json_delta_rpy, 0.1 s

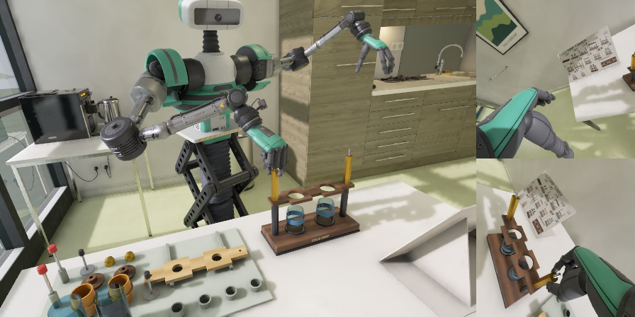R 474 -115 987, 2 0 -100, 97 26 2, 7, tips 17 32 125, 18 62 126, 6 45 70, -10 42 62, -21 41 56. L 411 489 1205, -1 0 -100, -100 1 1, 96, tips 15 12 123, 21 -106 124, 4 -106 125, -13 -107 122, -28 -104 102. Base. Camera 952 -597 1309, -74 55 -38, 62 79 -5

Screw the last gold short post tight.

{"right": {"grip": 0.12, "thumb": {"thumb_x": -0.1, "thumb_y": -3.1, "thumb_z": 0.0}, "index": {"index_x": -0.5, "index_y": 3.0, "index_z": 0.0}}}
